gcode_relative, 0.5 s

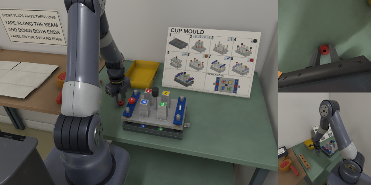R 444 38 15, 0 0 -100, 86 -51 0, 28. Base. Camera -297 -297 681, 76 24 -61, 27 -96 -5

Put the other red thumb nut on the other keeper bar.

G91 G1 X-1.9 Y-7.1 Z54.0 A-0.1 B0.1 C2.0 S17.9
